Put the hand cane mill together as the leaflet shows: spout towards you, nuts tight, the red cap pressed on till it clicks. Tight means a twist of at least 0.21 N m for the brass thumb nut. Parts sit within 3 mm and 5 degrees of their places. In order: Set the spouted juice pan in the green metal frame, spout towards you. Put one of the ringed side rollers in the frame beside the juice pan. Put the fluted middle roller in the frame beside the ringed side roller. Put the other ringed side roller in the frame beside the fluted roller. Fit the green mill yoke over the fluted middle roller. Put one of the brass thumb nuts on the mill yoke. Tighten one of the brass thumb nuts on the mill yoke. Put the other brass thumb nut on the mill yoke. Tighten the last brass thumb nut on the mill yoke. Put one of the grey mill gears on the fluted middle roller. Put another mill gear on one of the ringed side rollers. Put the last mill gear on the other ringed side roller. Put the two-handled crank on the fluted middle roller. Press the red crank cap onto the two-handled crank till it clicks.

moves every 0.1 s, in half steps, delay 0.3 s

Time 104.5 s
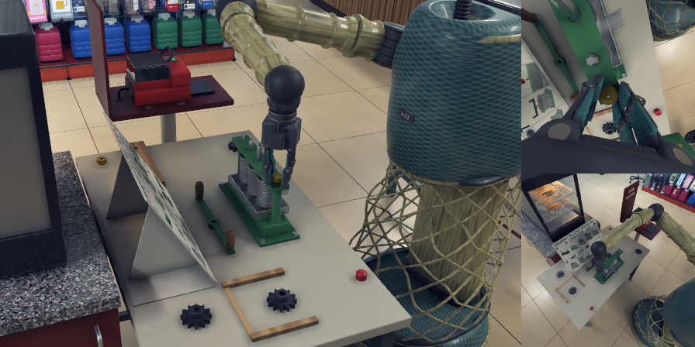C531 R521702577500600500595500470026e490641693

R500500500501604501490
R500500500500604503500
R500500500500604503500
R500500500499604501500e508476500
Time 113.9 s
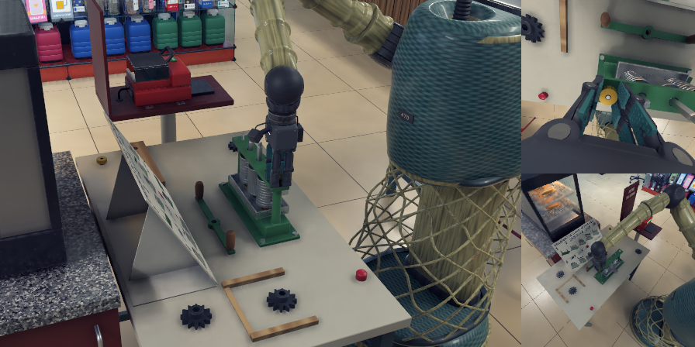C531 R520703577500600499480501598025e511602689

R500500500501524501500
R500500500500492500500
hold
hold
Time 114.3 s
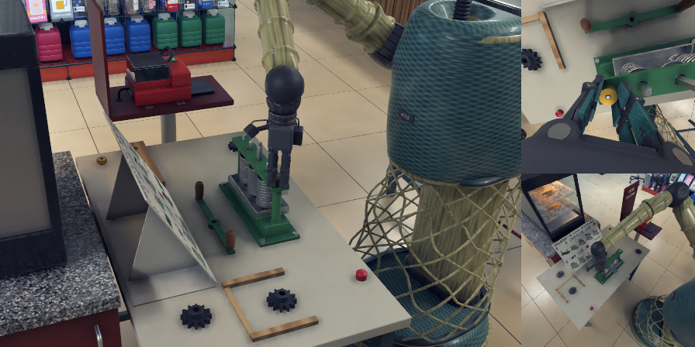C531 R520703577500600500511501599025e514598688

hold
hold
R500500500500510500500
R500500500500520500500
R500500500500520500500
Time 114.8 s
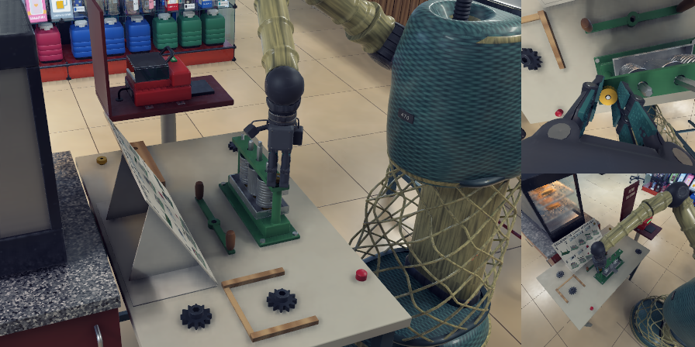C531 R520703577500600499508501600025e514599688

R500500500500516500500
R500500500500512500500
R500500500500510500500
hold
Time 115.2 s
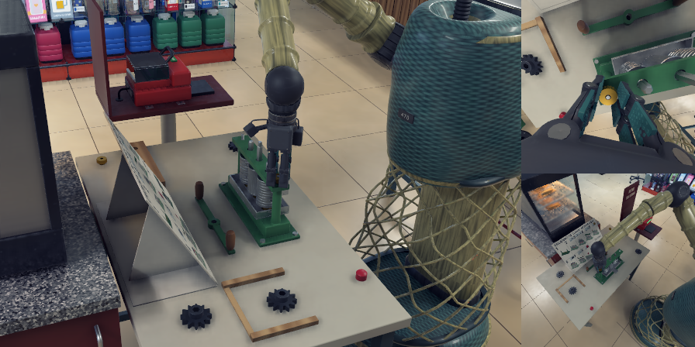C531 R520703577500600499516501599025e515598687

hold
R500500500500504500521
hold
hold
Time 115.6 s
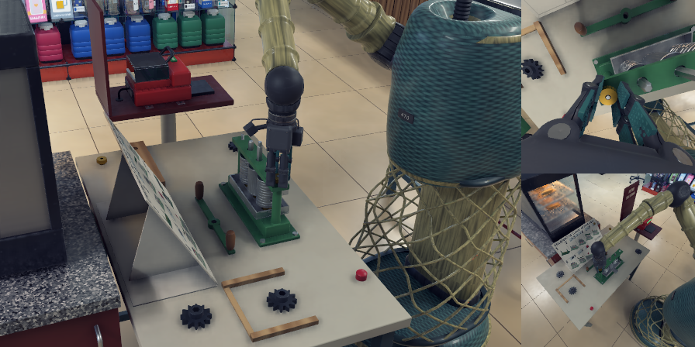C531 R520703577500600499521501598025e515597687

hold
hold
hold
R500494500
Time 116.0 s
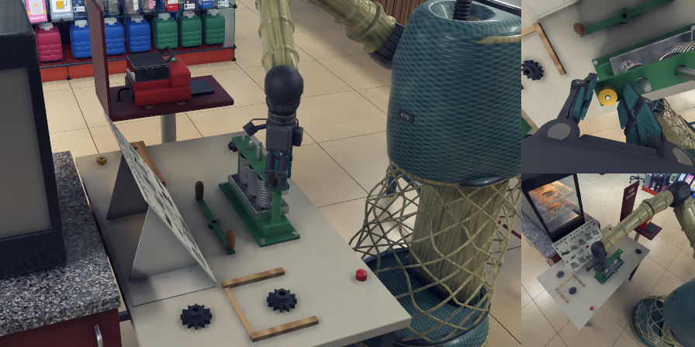C531 R520703577500600499522501598046e515597687

R500488500
R501478499
R500470500
R490462507501500501500
R477454516501500504500
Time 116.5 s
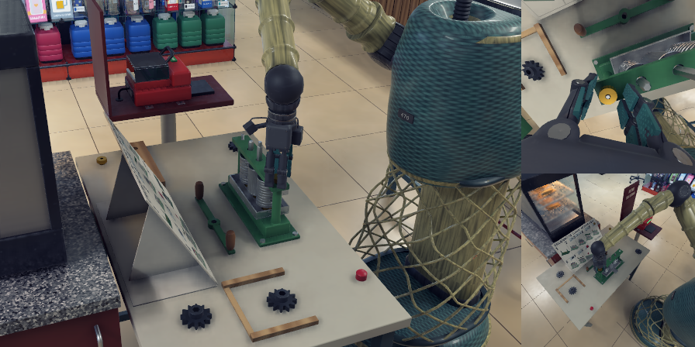C531 R520702577500600499522501597046e515597688

R460448528501498507500
R446450538504496510500
R430460547504496513500
R419472551503496516504
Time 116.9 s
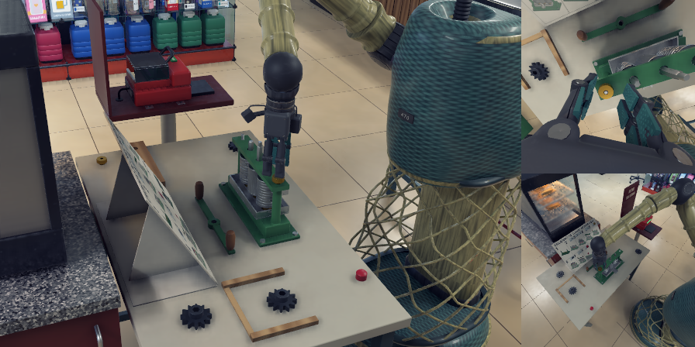C531 R518693579499600500522501597046e517593691

R418488552503496519500
R422500551503496519505
R422510551505496517500
R421514550505496517504
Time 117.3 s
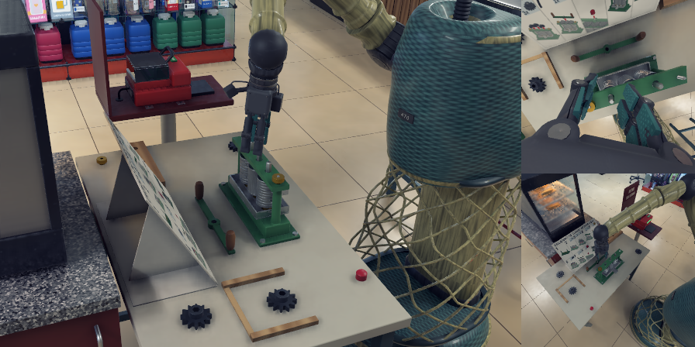C531 R503685589490599501519501598048e517589701

R424514550503496519500
R430514547503496519503
R428514549503496519500
R424516547503496519503
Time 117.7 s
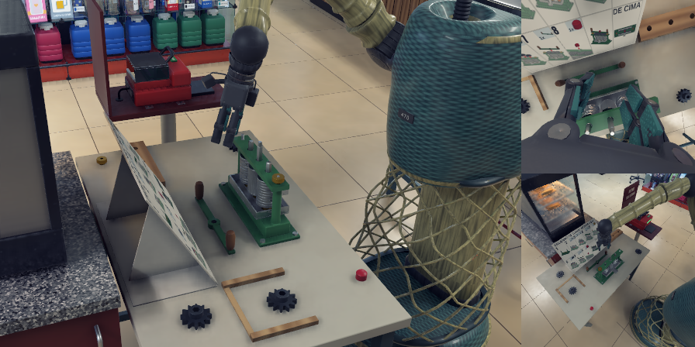C531 R486686600477597503516501599057e516588709

R425516548502496517500
R430516547502498517504
R427516547502498517500
R424518547502496517503
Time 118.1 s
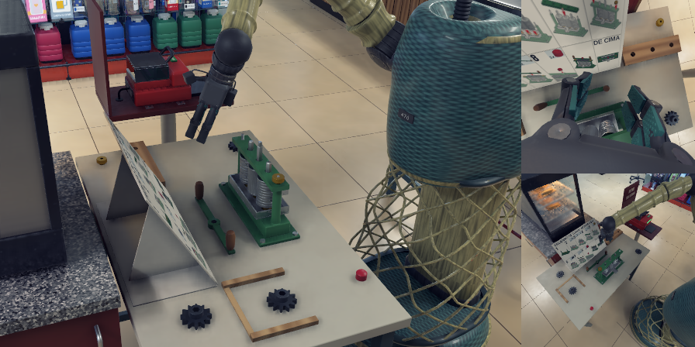C531 R470690611464593504513500599063e515588715

R425518548502496517500
R430518547502496517503
R428516546500496518500
R425520548502496520500
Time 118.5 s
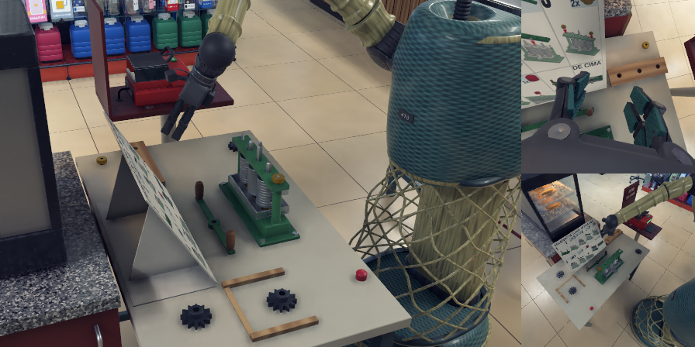C531 R453693621453588505511500599071e513589721

R427524547502496517500
R428528546502496517500
R428536546500496518500
R428548546500496518500
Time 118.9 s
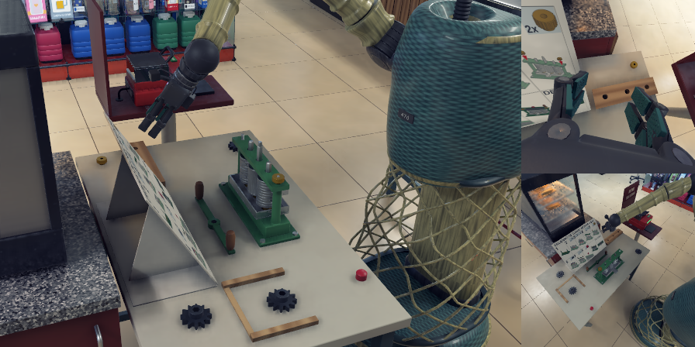C531 R437698632442581504508500600074e511591725

R430554544499496517500
R434552543501496516500
R435552542501496513500
R437552541499498511500
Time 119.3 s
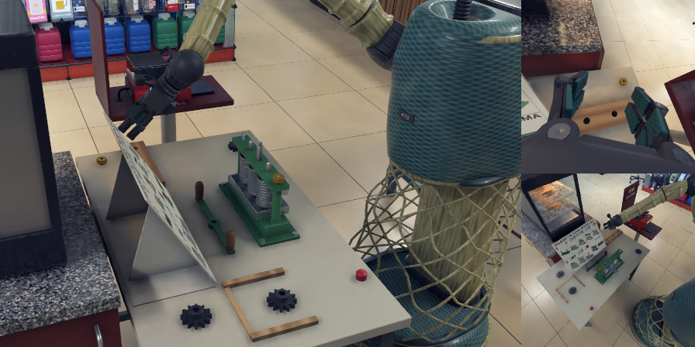C531 R421706642432574503505500600074e507596728

R441552539500500508500
R447546534
R462530523
R477518516
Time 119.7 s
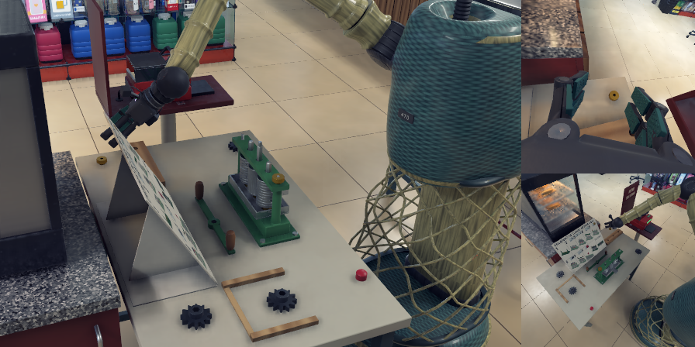C531 R407717652426567502503500600074e501605730

R490508507
hold
hold
hold
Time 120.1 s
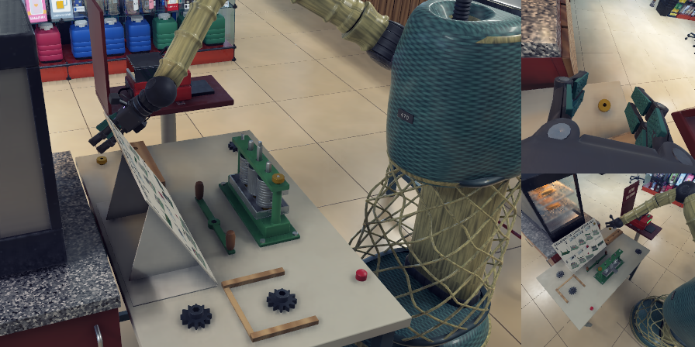C531 R398725658425566502503500600074e497611732

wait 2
R503498497
hold
R501498499
hold
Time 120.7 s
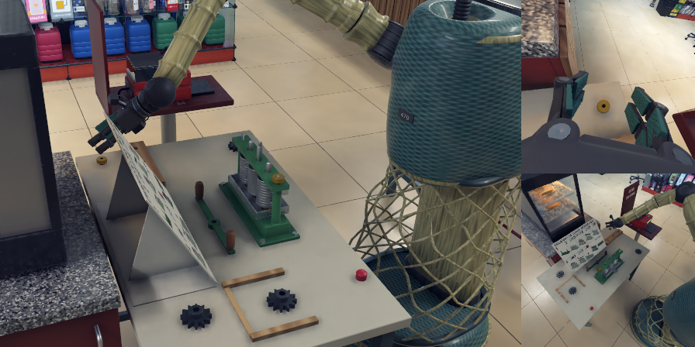C531 R397725658425566502503500600074e496612732

hold
R493518504500500500485
R488538508500500500478
R488554508
R493556504e485532486
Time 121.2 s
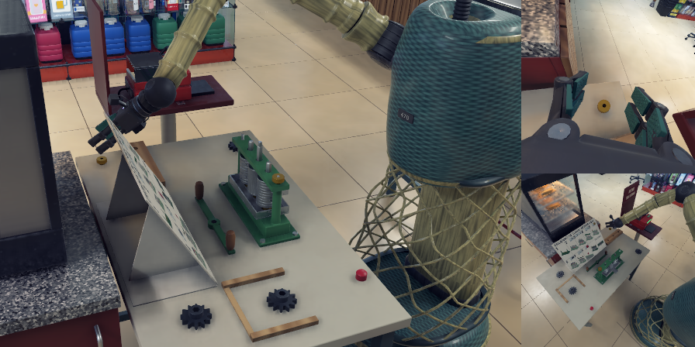C531 R397725658425566502503500600073e496612731

R499540501e489524488
R501522499e492516494
R500508500e496506498
hold
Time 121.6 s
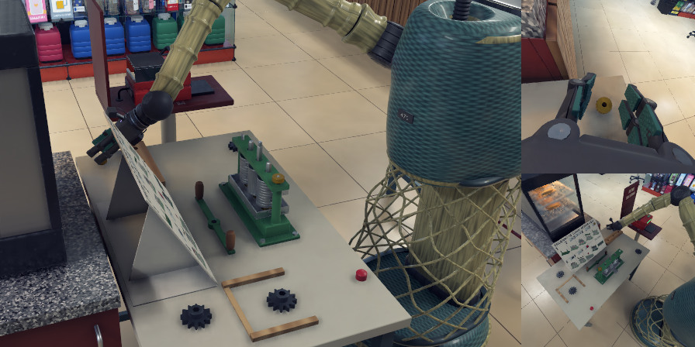C531 R395737659425566502503500600052e493618730

hold
R503500500500500500463
hold
hold
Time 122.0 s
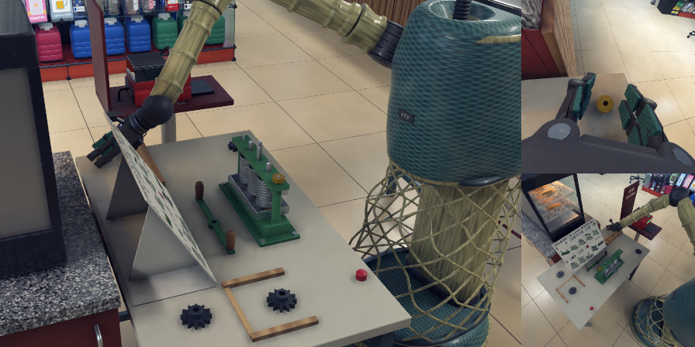C531 R395739659425566502503500600052e492620729

hold
hold
hold
R501494499
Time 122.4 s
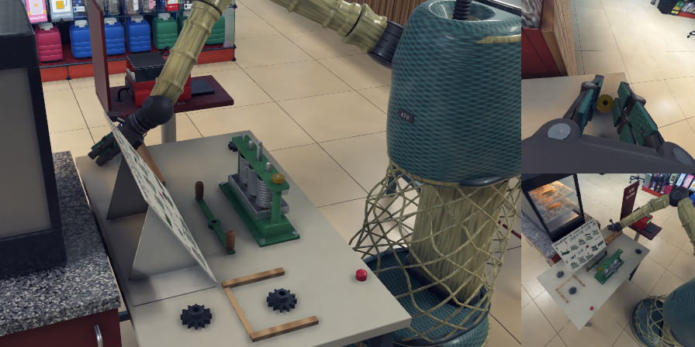C531 R395739659425566502503500600027e492620729

R501488499
R501478499
R504470499
R516464497500498500500
R533464492
R555460486500496500500
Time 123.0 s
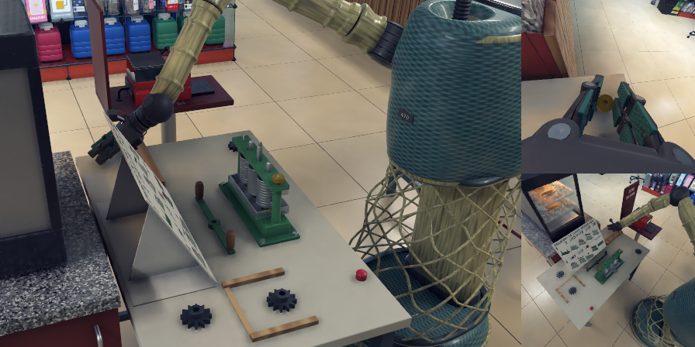C531 R395737659425566502503500600027e493619729

R572456481500494500500
R582454480500492500500
R585454480500492500500e532450514
R583456479500492500500
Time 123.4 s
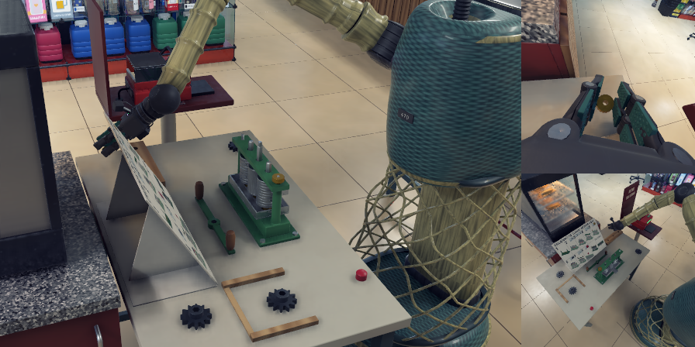C531 R402729658425566500501500600027e496612732

R583458479501492499500
R583458479501492499500
R583458479500492500500
R580460479500492500500
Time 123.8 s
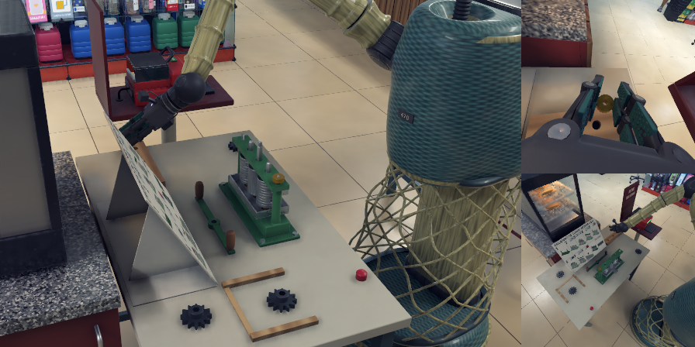C531 R420719653424565495494501600027e503602737

R579462480501492499500
R580464479501492499500
R582464477500492500500e534460499
R583462479500492500500
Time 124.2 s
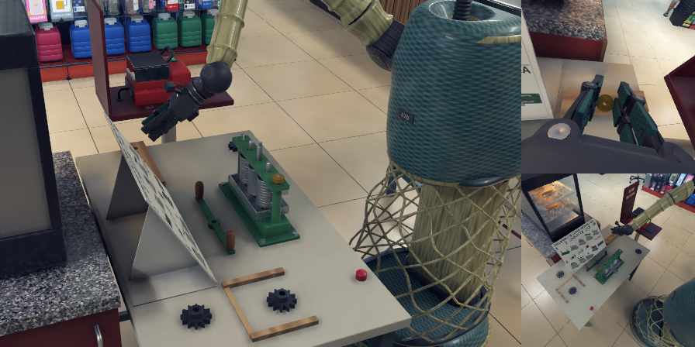C531 R437710649425565491488500599027e509594740

R585462478501492499500
R585464478500492497500
R583466479499492499500
R583468479500492500500
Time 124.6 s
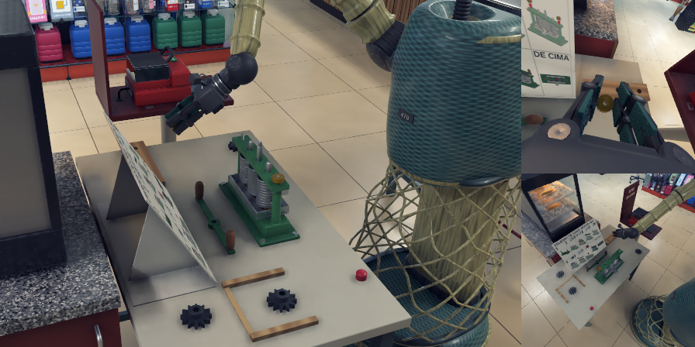C531 R455703645425565486482500598027e516585740

R585468478500490500500
R585468478500490500500
R583470479501492499500
R579472480501494499500
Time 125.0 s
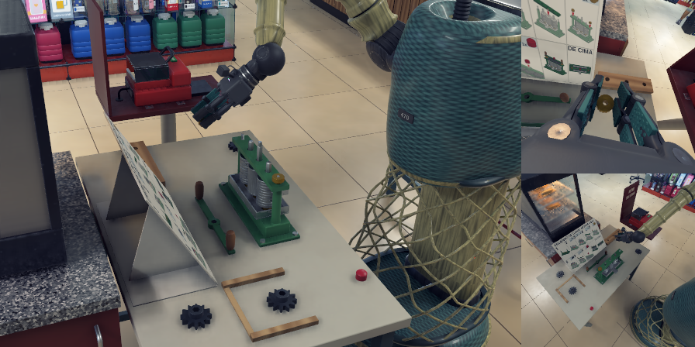C531 R473695640427565482476500597027e523578740

R575480481500494500500
R569500481e524480470
R558518483
R537526488
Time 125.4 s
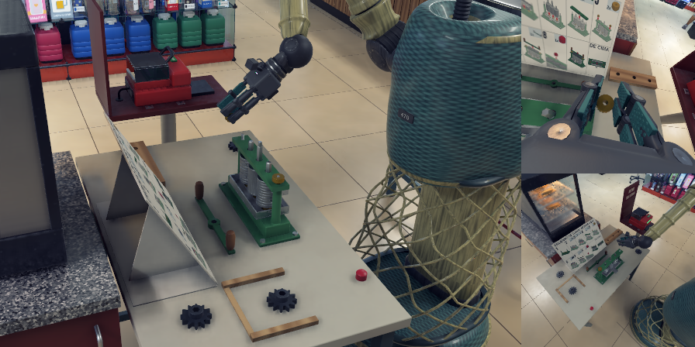C531 R491689636428566478470500596027e531572739

R519522494
R506514500
hold
hold
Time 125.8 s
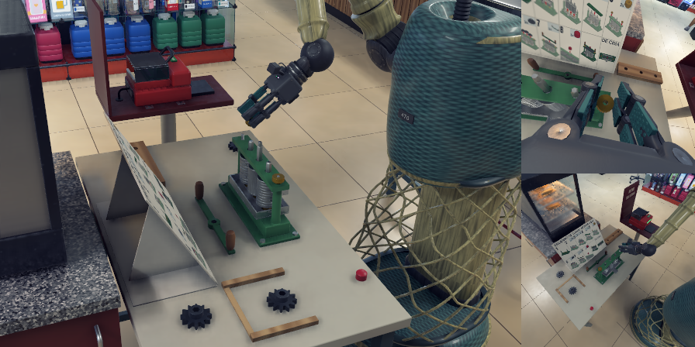C531 R503691633428565477469500595027e534569731

hold
R499500499
R495500497500500497500
R490502495
R489502497
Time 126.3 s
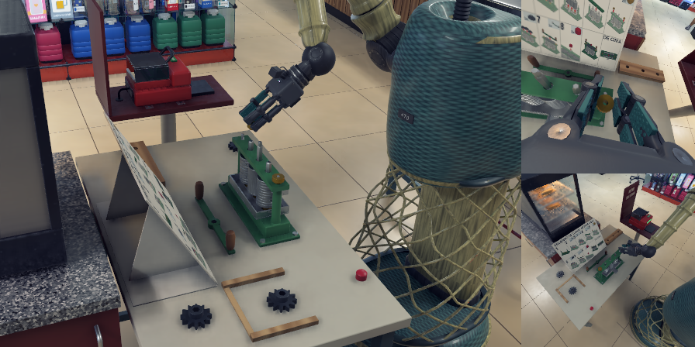C531 R504693633428566476469500595027e533570730

R489500497
R490500495
R490500495
R490500495
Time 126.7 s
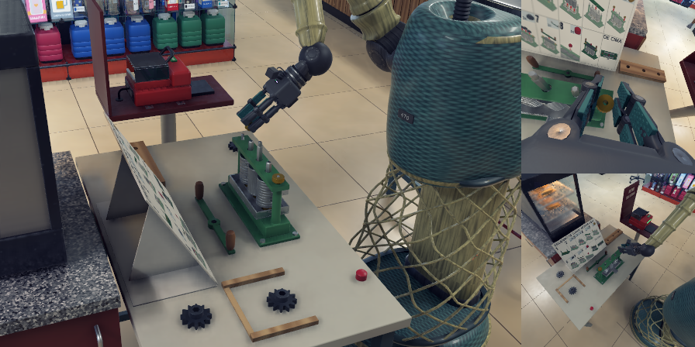C531 R502693632429567476469500595027e532571730

R492500497500500497500
R492500497
R490500495
R490502495
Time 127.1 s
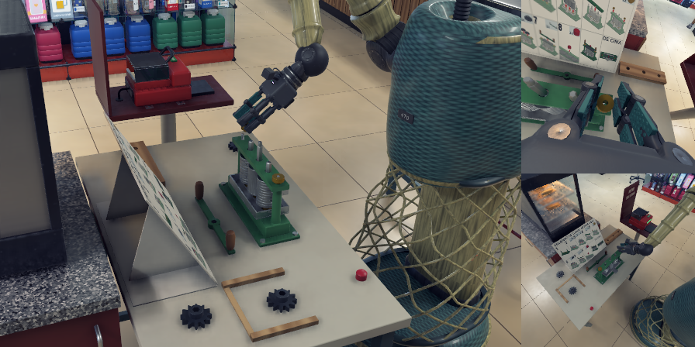C531 R500693631429566476469500595027e531572730

R495506497
R499508499
R500510500
R503510500
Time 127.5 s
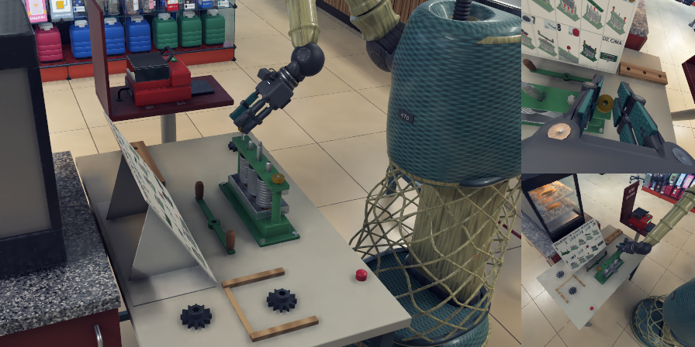C531 R498694630430567477469501595027e530572730

R503510500
R500510500
R500510500
R500510500
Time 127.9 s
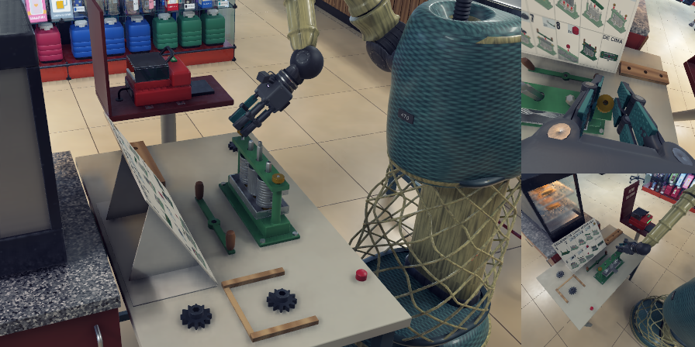C531 R497696630430567477469501595027e529573729

R500510500
R501508499
R501506499
hold
